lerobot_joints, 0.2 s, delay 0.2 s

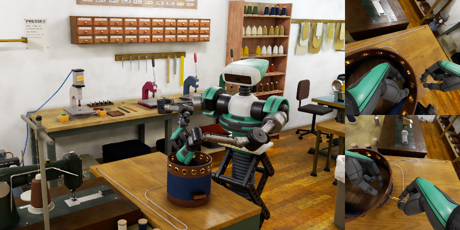R joints 84 51 -75 119 68 -88 113, 464 -102 1037, -7 48 -87, 73 -57 -37, 0, tips 15 37 124, 16 56 125, 7 45 63, -10 43 56, -22 42 51. L joints 75 5 -48 47 85 -98 28, 518 -39 1039, -79 -32 -53, -61 49 62, 8, tips 15 -30 125, 15 -63 126, 6 -44 74, -10 -40 66, -22 -39 59. Torso joints 296. Base. Camera 1899 1003 1708, -75 -61 -25, -64 77 2
{"right_j1.pos": 84.0, "right_j2.pos": 51.3, "right_j3.pos": -74.7, "right_j4.pos": 118.8, "right_j5.pos": 68.3, "right_j6.pos": -87.9, "right_j7.pos": 113.3, "right_grip.pos": 0, "right_thumb_x.pos": 15.0, "right_thumb_y.pos": 36.7, "right_thumb_z.pos": 124.1, "right_index_x.pos": 16.3, "right_index_y.pos": 55.9, "right_index_z.pos": 125.4, "right_middle_x.pos": 6.7, "right_middle_y.pos": 44.7, "right_middle_z.pos": 63.1, "right_ring_x.pos": -10.0, "right_ring_y.pos": 43.0, "right_ring_z.pos": 55.8, "right_little_x.pos": -21.9, "right_little_y.pos": 41.8, "right_little_z.pos": 50.8, "left_j1.pos": 75.5, "left_j2.pos": 5.2, "left_j3.pos": -47.6, "left_j4.pos": 46.6, "left_j5.pos": 85.5, "left_j6.pos": -98.2, "left_j7.pos": 28.1, "left_grip.pos": 8, "left_thumb_x.pos": 15.4, "left_thumb_y.pos": -30.4, "left_thumb_z.pos": 124.7, "left_index_x.pos": 15.3, "left_index_y.pos": -63.3, "left_index_z.pos": 125.6, "left_middle_x.pos": 6.1, "left_middle_y.pos": -43.5, "left_middle_z.pos": 74.1, "left_ring_x.pos": -9.9, "left_ring_y.pos": -39.8, "left_ring_z.pos": 65.8, "left_little_x.pos": -21.5, "left_little_y.pos": -38.8, "left_little_z.pos": 59.4, "t1.pos": 296.2, "forward.pos": 0.0, "left.pos": 0.0, "turn_left.pos": 0.0}

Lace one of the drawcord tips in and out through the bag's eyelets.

{"right_j1.pos": 85.3, "right_j2.pos": 45.1, "right_j3.pos": -75.6, "right_j4.pos": 113.6, "right_j5.pos": 67.7, "right_j6.pos": -91.2, "right_j7.pos": 115.3, "right_grip.pos": 1, "right_thumb_x.pos": 16.2, "right_thumb_y.pos": 46.3, "right_thumb_z.pos": 121.2, "right_index_x.pos": 17.8, "right_index_y.pos": 46.3, "right_index_z.pos": 122.1, "right_middle_x.pos": 6.7, "right_middle_y.pos": 44.9, "right_middle_z.pos": 63.5, "right_ring_x.pos": -10.1, "right_ring_y.pos": 43.2, "right_ring_z.pos": 55.7, "right_little_x.pos": -21.2, "right_little_y.pos": 41.0, "right_little_z.pos": 51.5, "left_j1.pos": 74.0, "left_j2.pos": 5.9, "left_j3.pos": -47.6, "left_j4.pos": 50.0, "left_j5.pos": 85.2, "left_j6.pos": -97.5, "left_j7.pos": 29.7, "left_grip.pos": 9, "left_thumb_x.pos": 15.4, "left_thumb_y.pos": -30.2, "left_thumb_z.pos": 124.7, "left_index_x.pos": 15.1, "left_index_y.pos": -63.1, "left_index_z.pos": 125.6, "left_middle_x.pos": 6.3, "left_middle_y.pos": -43.6, "left_middle_z.pos": 74.4, "left_ring_x.pos": -9.9, "left_ring_y.pos": -39.8, "left_ring_z.pos": 65.8, "left_little_x.pos": -21.1, "left_little_y.pos": -39.3, "left_little_z.pos": 59.1, "t1.pos": 296.2, "forward.pos": -0.1, "left.pos": 0.1, "turn_left.pos": 0.0}
